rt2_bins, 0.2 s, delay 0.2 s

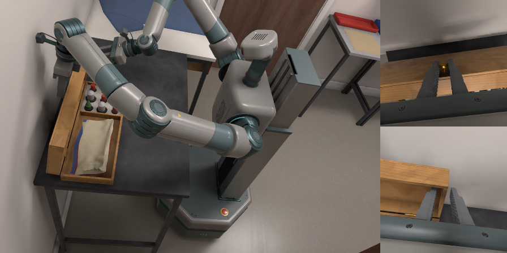R 711 -103 175, 90 0 -44, 0 -100 0, 30. L 755 132 207, 17 0 -99, 0 -100 0, 22. Base. Camera 510 915 1054, -19 -62 -76, -97 2 23

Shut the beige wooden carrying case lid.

0 113 128 135 128 128 128 195 128 128 128 128 128 128 224 128 128 128
